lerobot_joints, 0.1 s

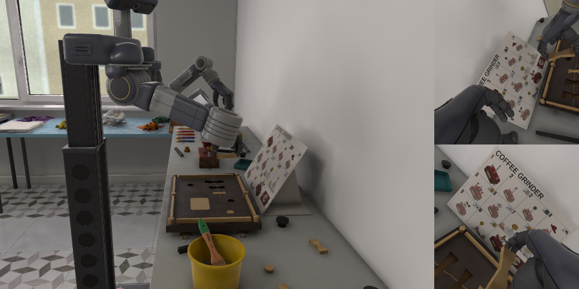R joints 22 72 -95 118 35 -90 83, 395 0 194, 0 1 -100, 98 21 0, 73, tips 14 4 124, 23 92 125, 6 92 125, -10 43 56, -22 41 51. L joints 76 65 -57 115 85 -92 -10, 407 266 311, 1 0 -100, -77 64 0, 21, tips 15 -29 124, 24 -65 126, 7 -65 126, -10 -40 66, -21 -39 60. Torso joints 644. Base. Camera 241 -1188 555, 10 96 -26, 100 -9 2
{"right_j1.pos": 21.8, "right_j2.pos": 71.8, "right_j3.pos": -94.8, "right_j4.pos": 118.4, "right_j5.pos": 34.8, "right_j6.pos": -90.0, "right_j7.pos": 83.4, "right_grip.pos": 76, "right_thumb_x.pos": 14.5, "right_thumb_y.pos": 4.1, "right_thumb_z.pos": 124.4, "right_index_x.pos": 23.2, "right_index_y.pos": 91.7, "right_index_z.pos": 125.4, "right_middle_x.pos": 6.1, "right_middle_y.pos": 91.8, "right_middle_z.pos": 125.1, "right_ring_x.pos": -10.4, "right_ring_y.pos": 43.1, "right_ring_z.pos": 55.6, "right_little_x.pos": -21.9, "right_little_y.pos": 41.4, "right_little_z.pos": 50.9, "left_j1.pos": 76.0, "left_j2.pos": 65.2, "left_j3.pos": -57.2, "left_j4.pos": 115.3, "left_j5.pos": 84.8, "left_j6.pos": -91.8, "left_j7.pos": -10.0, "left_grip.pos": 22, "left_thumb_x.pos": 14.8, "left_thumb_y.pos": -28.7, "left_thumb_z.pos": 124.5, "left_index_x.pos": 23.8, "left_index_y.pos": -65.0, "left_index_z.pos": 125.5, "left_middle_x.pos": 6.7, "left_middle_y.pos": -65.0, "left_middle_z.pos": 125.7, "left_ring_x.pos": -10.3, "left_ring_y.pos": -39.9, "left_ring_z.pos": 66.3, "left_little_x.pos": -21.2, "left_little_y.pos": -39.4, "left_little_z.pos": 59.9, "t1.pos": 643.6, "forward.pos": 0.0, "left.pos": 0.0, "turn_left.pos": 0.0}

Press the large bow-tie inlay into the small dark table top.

{"right_j1.pos": 8.2, "right_j2.pos": 65.4, "right_j3.pos": -97.9, "right_j4.pos": 110.0, "right_j5.pos": 27.3, "right_j6.pos": -95.5, "right_j7.pos": 95.7, "right_grip.pos": 60, "right_thumb_x.pos": 16.0, "right_thumb_y.pos": 27.2, "right_thumb_z.pos": 123.3, "right_index_x.pos": 22.6, "right_index_y.pos": 80.2, "right_index_z.pos": 125.7, "right_middle_x.pos": 5.6, "right_middle_y.pos": 79.3, "right_middle_z.pos": 124.2, "right_ring_x.pos": -10.6, "right_ring_y.pos": 43.4, "right_ring_z.pos": 55.3, "right_little_x.pos": -21.5, "right_little_y.pos": 41.4, "right_little_z.pos": 50.9, "left_j1.pos": 76.1, "left_j2.pos": 65.0, "left_j3.pos": -57.3, "left_j4.pos": 115.4, "left_j5.pos": 84.8, "left_j6.pos": -91.8, "left_j7.pos": -10.0, "left_grip.pos": 22, "left_thumb_x.pos": 14.8, "left_thumb_y.pos": -28.8, "left_thumb_z.pos": 124.9, "left_index_x.pos": 23.3, "left_index_y.pos": -64.4, "left_index_z.pos": 125.6, "left_middle_x.pos": 6.7, "left_middle_y.pos": -65.2, "left_middle_z.pos": 125.7, "left_ring_x.pos": -10.4, "left_ring_y.pos": -39.9, "left_ring_z.pos": 66.3, "left_little_x.pos": -20.9, "left_little_y.pos": -39.4, "left_little_z.pos": 60.0, "t1.pos": 644.2, "forward.pos": 0.0, "left.pos": 0.0, "turn_left.pos": 0.0}
